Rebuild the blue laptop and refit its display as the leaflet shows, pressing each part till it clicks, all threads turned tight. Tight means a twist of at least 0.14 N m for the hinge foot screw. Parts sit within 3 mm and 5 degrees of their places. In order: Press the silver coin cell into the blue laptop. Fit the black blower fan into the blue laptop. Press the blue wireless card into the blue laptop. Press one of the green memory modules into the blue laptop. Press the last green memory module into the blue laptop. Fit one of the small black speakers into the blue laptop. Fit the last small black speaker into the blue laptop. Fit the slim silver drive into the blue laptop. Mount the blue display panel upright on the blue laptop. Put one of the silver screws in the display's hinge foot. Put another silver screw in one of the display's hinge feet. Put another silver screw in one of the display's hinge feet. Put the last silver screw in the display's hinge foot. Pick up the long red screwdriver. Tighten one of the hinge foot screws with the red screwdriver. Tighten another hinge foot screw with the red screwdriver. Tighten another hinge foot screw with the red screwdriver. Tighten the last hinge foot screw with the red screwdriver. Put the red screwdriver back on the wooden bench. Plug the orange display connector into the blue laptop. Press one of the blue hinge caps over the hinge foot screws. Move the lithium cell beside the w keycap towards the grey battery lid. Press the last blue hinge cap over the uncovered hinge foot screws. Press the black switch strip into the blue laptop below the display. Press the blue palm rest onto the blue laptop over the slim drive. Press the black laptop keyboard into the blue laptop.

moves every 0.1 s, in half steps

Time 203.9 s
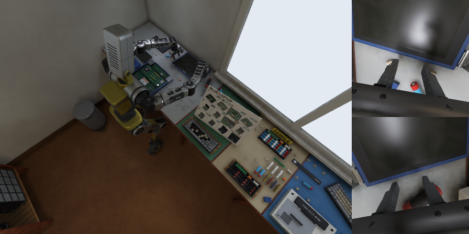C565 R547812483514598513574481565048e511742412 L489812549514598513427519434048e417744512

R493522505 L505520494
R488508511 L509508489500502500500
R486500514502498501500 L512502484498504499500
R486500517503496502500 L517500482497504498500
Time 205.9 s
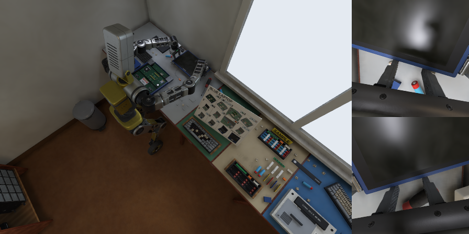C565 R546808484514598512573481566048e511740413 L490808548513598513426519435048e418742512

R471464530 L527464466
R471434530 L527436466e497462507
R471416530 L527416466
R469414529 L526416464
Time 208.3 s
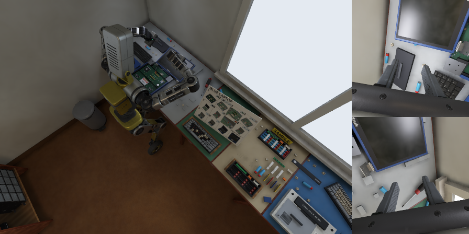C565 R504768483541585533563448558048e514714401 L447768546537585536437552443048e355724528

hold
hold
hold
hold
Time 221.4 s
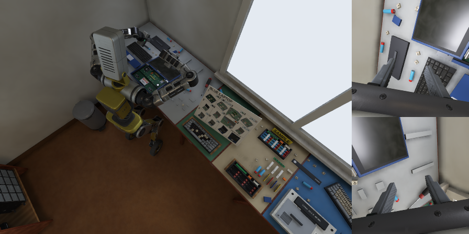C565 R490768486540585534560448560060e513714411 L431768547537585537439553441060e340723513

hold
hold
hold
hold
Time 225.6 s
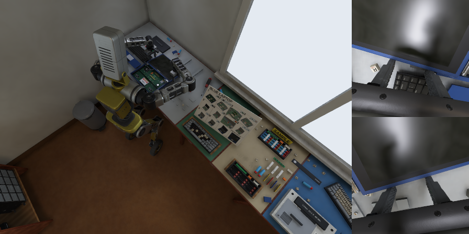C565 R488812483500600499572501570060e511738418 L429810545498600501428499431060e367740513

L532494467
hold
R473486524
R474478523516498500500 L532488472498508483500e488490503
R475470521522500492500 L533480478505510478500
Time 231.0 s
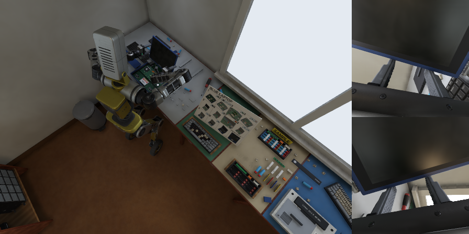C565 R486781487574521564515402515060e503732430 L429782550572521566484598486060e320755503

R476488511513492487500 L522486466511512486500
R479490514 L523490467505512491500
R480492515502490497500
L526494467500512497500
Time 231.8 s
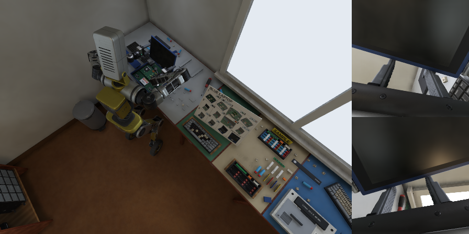C565 R486780487575513565509401509060e501733432 L429780550573513567490599491060e319758502

R485508516506492492500 L531510471506512489500
R482506516505492494500 L528508471
R480500515
R480496515
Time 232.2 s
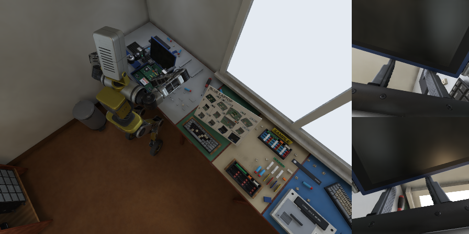C565 R486782487576508565505400506060e500735433 L429782550574508567494600495060e320761500

hold
hold
hold
R480502515501492498500 L527502470
R480508515 L528508471501512498500
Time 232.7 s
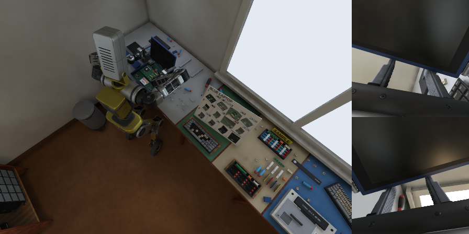C565 R486783487576508565505400506060e500736433 L429783550573508567494600495060e320762500

R482510513 L529508470
R482504513 L528502468
R482500516 L527500470
R481498518
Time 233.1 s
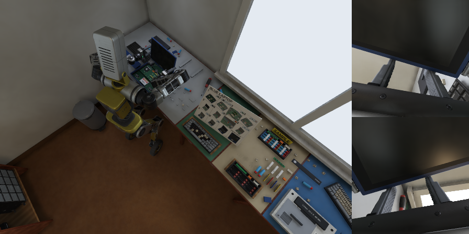C565 R486785487576507565505400505060e500737434 L430785551574508567494600495060e321763500

R481498518 L524498473
R478498518
L521498471
R478498515
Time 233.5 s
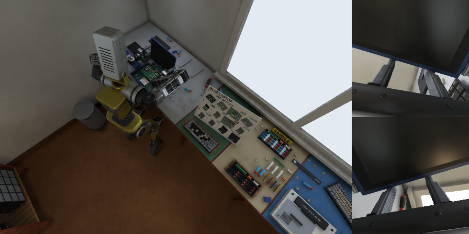C565 R486785487576508565505400505060e499738434 L430785551574508567494600495060e321763500

hold
hold
hold
hold
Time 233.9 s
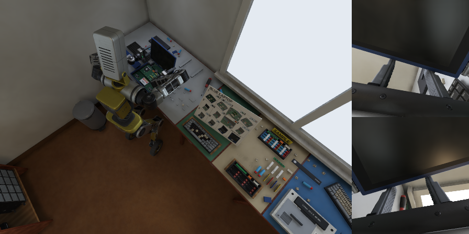C565 R486785487576507565505400505060e499738434 L430785551574508567494600495060e320763500

hold
hold
R479496514 L523496467
hold
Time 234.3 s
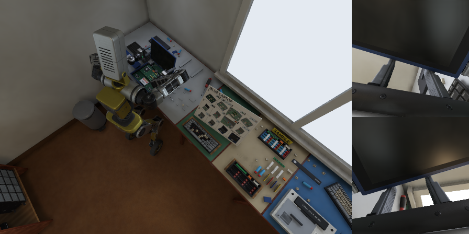C565 R486785487576507565505400505060e499738434 L430785551574508567494600495060e320763500

R480496512 L525496466
R483498512 L526498467
L529498467
R483498515 L528498468
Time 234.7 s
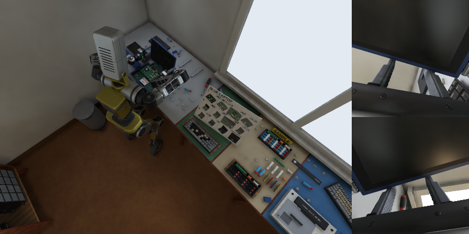C565 R486786487576507565505400505060e499738434 L430785551574507567494600496060e321763500

R482498516 L527500470
R482500516 L525500469
R480498515
L525496469
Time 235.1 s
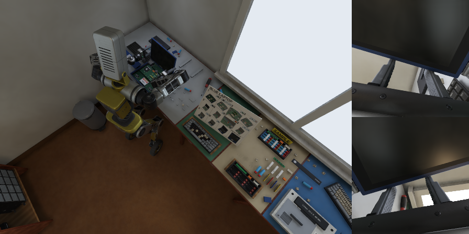C565 R486786487576507565505400505060e499739434 L430786551574508567494600495060e321764500

hold
hold
hold
hold
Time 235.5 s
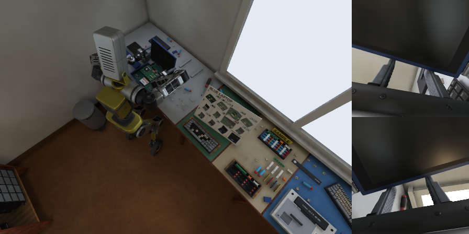C565 R486786487576507565505400505060e499739434 L430786551574508567494600495060e321764500

hold
hold
R480498515 L525498469
R480500515 L525502469
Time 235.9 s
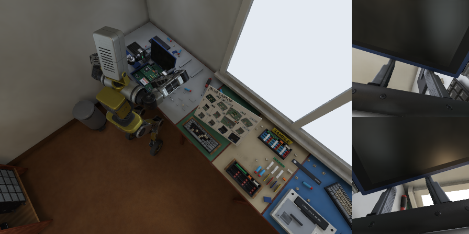C565 R486787487576507565505400505060e499739434 L430786551574508567494600495060e321764500

R480502515 L525504469
R480502515 L525502469
hold
R483500515e488492511 L525500472
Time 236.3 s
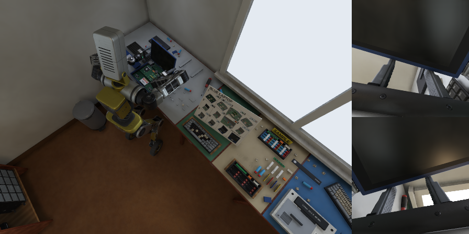C565 R486787487576507565505400505060e499739434 L430787551574508567494600495060e321764499

R488500508500494500500e491486511 L518500481498508499500
R496502502500496500500e491482511 L507500491500506500500
R504504495500498500500e483472518 L498502503500502500500
R510504490498500499500e478466521 L490504513500500500500
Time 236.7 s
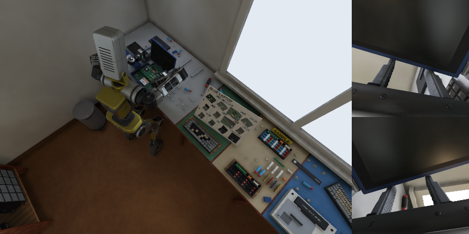C565 R487788486575507565505400505060e497736436 L429788551574508567494600495060e321764499

R512500492498502499500e487474513 L489502514502498501500
R505500494499502502460e498490503 L492500507500498503460
R497508495494500508460e505494497 L494506498494500508460e499494502
R492516491488500516460 L491516493486500514460e491468511
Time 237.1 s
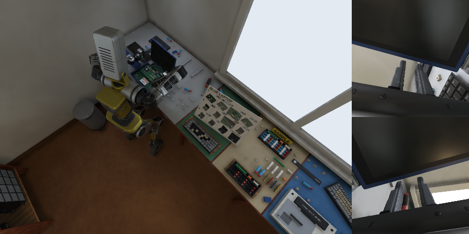C565 R487789485575512565509401509020e496732438 L428789552573513567490599492020e320763499

R489522488480500522471 L484522488480500522480
R486526486477500525500 L482524488477500525500
R481528485478498528500 L482530483476502527500
R480530484478498528500 L481532482476500527500
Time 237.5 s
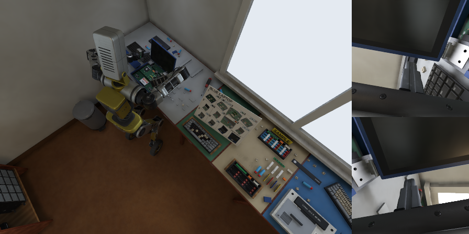C565 R484795482570537561527407524000e500731434 L424795549569537563472593476000e318754502

R477532484478498528500 L481534479474500526500
R474534484476500527500e513496487 L480534477474500526500e501482506
R474532484476500527500e510496487 L482532475476500527500e508470512
R473528489480498525500e509498489 L486530473477500525500e508476512
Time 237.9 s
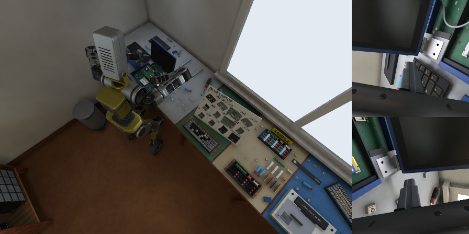C565 R478802478560560553544420540000e503730431 L420801544559559554456580461000e319748504

R473524502485500519500 L497524472483500518500e516482512
R470520515491500511500 L509522466488500511500
R466516527496500505500 L523514465
R468514531 L529514464
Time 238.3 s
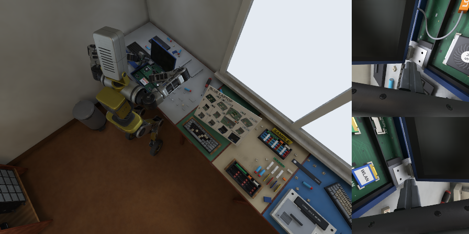C565 R473805481556567549550425544000e501732433 L422805538555567550450574455000e323747507

R483516525 L523518480
R499522514 L514522496
R503520505 L506520502
R500514503 L503514500
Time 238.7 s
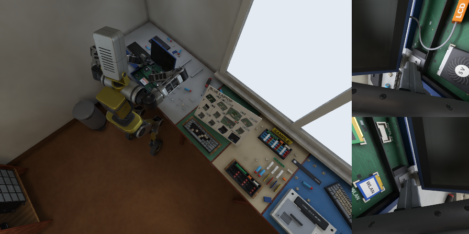C565 R471810485556567549550425544000e498736436 L425810535555567550450574455000e326750508

R499508502 L500506500
hold
R500504500 L500504500
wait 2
R500508500 L500508500
R500514500 L500512500
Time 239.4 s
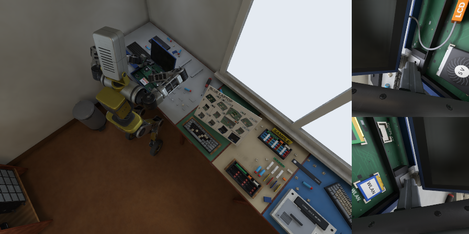C565 R471810485556566550549425544000e497736436 L425810535555566550451575456000e326750507

R500518500 L500518500
R500522500 L500522500
R500524500 L500526500
R500528500 L500530500
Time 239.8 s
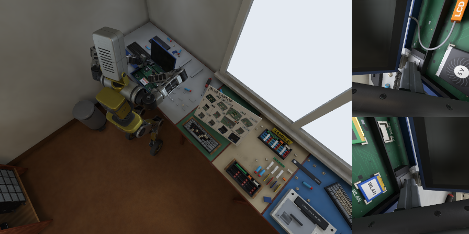C565 R471810485557565551549424543000e497737436 L425810535556565551451576457000e326751507

hold
hold
R500522500 L500522500
R500516500 L500516500
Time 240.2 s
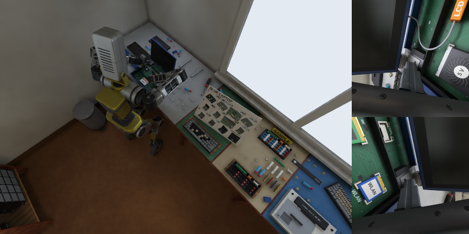C565 R471810485558564551548423542000e497738436 L425810535556565551452576457000e326751507

R500508500 L500510500
R500504500e504488498 L500504500
R500502500 L500502500
hold
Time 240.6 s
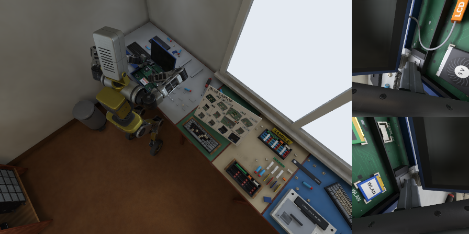C565 R471810485556566550549425544000e497736436 L425810535555566550451575456000e326751507

hold
R497488498 L497488498
R494470495499500502520 L494472495499500502520
R495452491498504503500 L494452495500498500500
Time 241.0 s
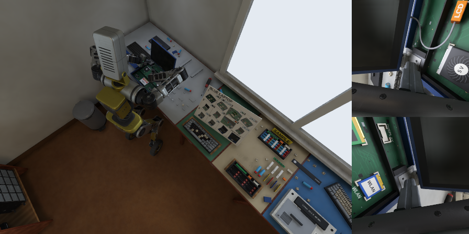C565 R470808484556567549550425544000e498734436 L425809535555567550450574455000e325749507

R497444485498510506500 L493444492497494500500
R494452472494524513500 L489452488491478505500
R491464457493540522500 L482464483484464508500
R491470444493550528500 L479470475478452508500
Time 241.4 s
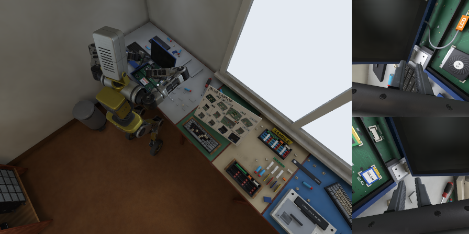C565 R468797478556574537564433537020e500730433 L422797532545572553456569443020e326745509

R490472436495556532500e517484482 L472468470475444508500e542482518
R497480431499560533500e520474475 L471468466475442506500
R502490433504560534500e532488459 L470470463473442502500
R508502435505560535500e543514442 L474478459472440500500
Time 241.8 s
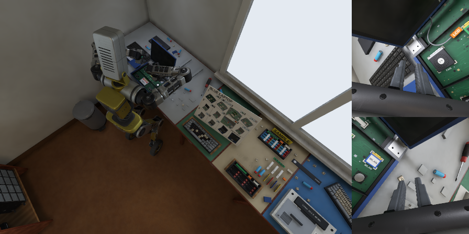C565 R467793466549586516585449510020e505728427 L417791526523582553478557421020e334742512

R513508439509558533500e548524431 L478484457471440498500
R517516440513558531500e549526419 L479492455472440493500
R520520439516558531500e545524405 L482498455475442490500
R525522440519558528500 L487506452476442488500
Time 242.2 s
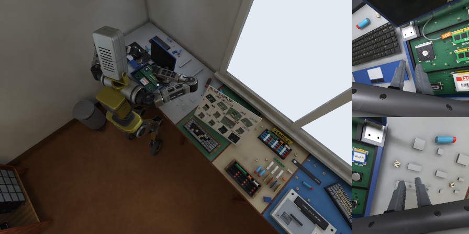C565 R471795451529596506589476462020e516733410 L411788515505592539523537410020e339743513

R525520446521556525500 L489510450476442486500
R522518453521548519500 L492514450478442483500
R517518463517538514500 L492518450481442482500
R512528476511526509500 L493520454484446482500
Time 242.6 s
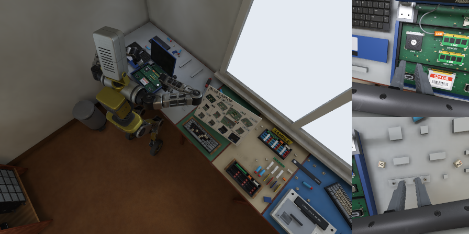C565 R476799441517598512572496430020e521737388 L410791505502597525563518424020e340748512

R507534485506514505500 L495520458487452482500
R503524493 L499518466491460483500
R501508498500502500500 L498514473493468487500
L498510480496476489500
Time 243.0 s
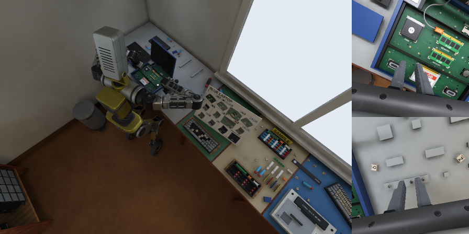C565 R477804439516598514567500426020e521739383 L409794497507598520583505444020e338752510

L498506486496484492500
L499502492498492496500
hold
hold
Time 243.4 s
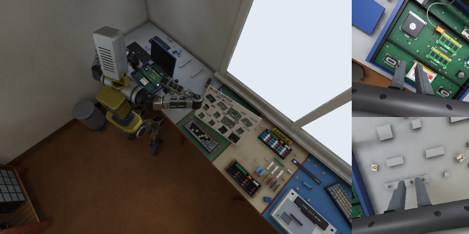C565 R477804439516598513567499425020e521739384 L409795495510598519588500453020e337754510

R495522496498500503500
R492542494497498507500
R494546495497498507500
R497538498498500503500
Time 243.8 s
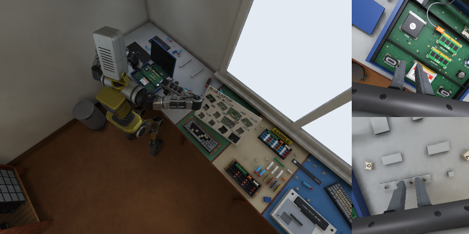C565 R476811438512599511567500426020e521742383 L409795495510598518588500453020e337754510

R498528499
R500520500
hold
hold
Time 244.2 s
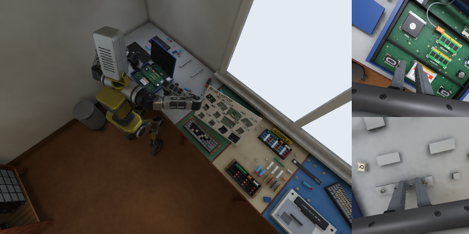C565 R476815438512599511567500426020e521744384 L409795495510598518588500453020e337754510

hold
R500500500500500500497
R500500500500500500496
hold
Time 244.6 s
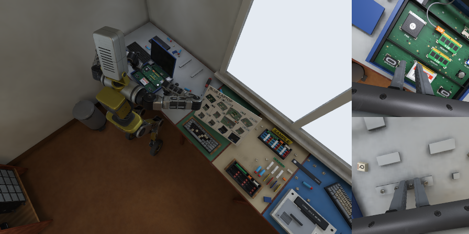C565 R476815438512599511567500426016e521744384 L409795495510598518588500453020e337754510

R500500500500500500497
hold
R500500500500500500497
hold
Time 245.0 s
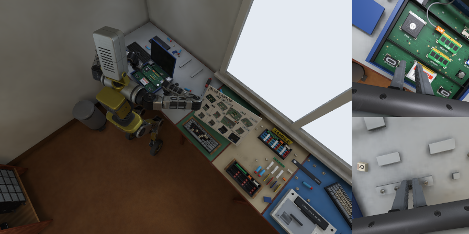C565 R476815438512599511567500426010e521744384 L409795495510598518588500453020e337754510

R500500500500500500497
hold
hold
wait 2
R500482500
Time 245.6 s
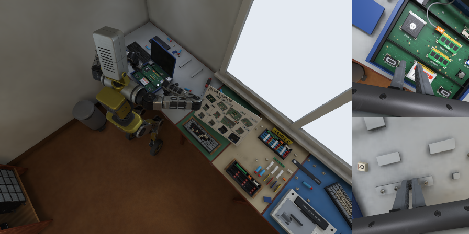C565 R476815438512599511567500426008e521744384 L409795495510598518588500453020e337754510

R499460502
R499438507
R499430517
R493444551
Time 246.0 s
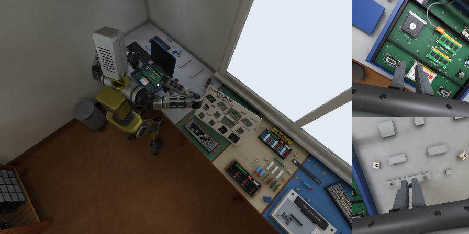C565 R476803440512599511567500426008e521740385 L409795495510598518588500453020e337754510

R488466585
R485484608 L502502501
R484492613e474492602
R483496614
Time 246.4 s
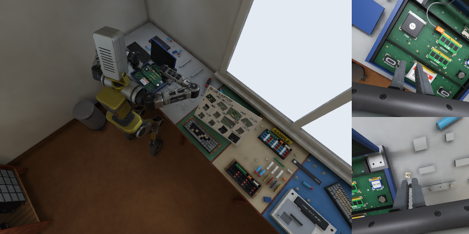C565 R472798464512599510567500426008e518738405 L409796495510598518588500453020e337754510

R484498613
R485504608502500501500
R487514597
R491532562
